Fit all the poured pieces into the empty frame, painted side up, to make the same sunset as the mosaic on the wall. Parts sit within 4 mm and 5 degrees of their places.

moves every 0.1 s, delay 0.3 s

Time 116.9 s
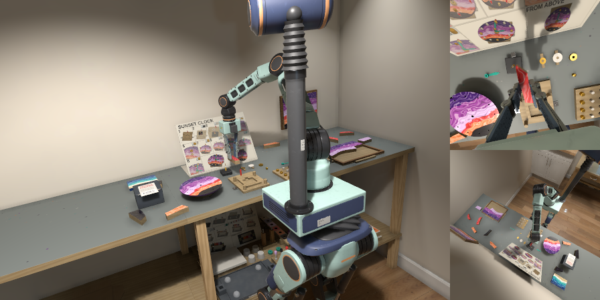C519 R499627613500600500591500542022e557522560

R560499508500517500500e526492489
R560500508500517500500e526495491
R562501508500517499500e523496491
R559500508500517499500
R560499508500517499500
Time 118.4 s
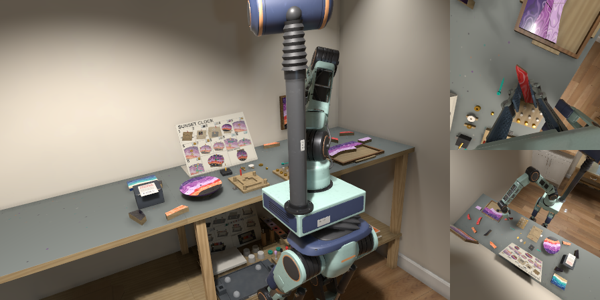C519 R594627629500600500588500452022e595519550

R560502508500512499500e524525507
R556511508500511499500
R548520507501509499500
R531525505501506499500
R513524502
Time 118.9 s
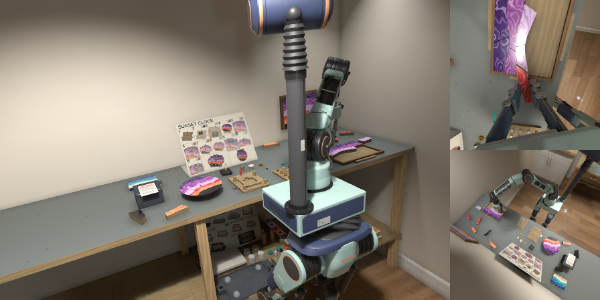C519 R628628634500600499573500432022e607529554

R502516501500501499500
R499507500
hold
R500500500
hold
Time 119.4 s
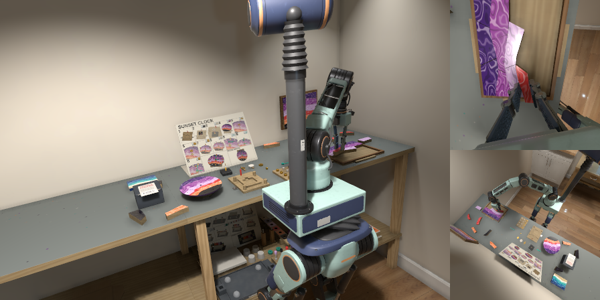C519 R642638637500600500566500425022e613541559

hold
hold
R499501500501500500500
R498502501
R499503501501500500500
R499505501
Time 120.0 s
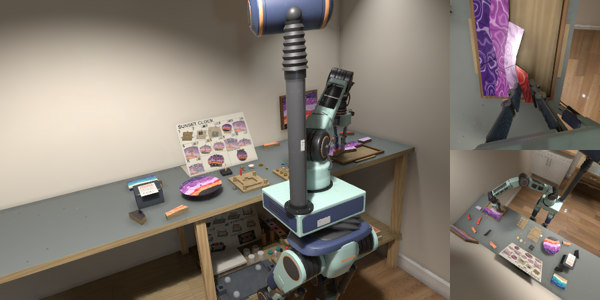C519 R642639637500600500566500425022e613541559

R500506500
R500505500
R500505500
R500506500
R500506500
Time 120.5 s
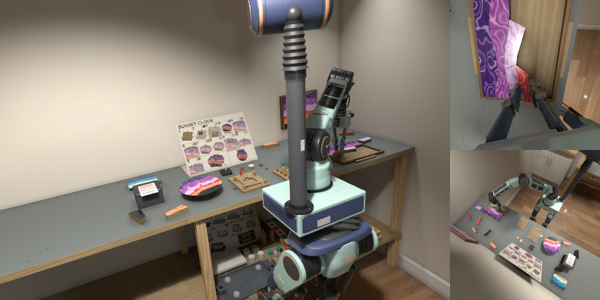C519 R641641637500600501566501425022e613541559

R500505500
R499504500
R498502500
R499501500
hold
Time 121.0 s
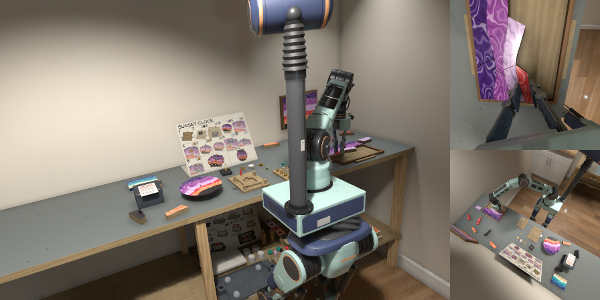C519 R641644637500600501566501425022e613542559

R500501500
hold
hold
hold
R500500500500500500510
R500500500500500500509
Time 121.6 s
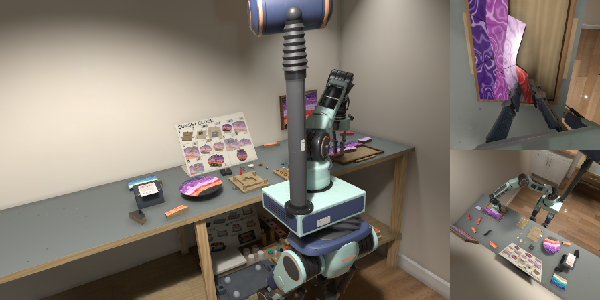C519 R641645637500600501566501425022e613542560

hold
hold
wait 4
R500494500
R498488500
R486482501500501500500
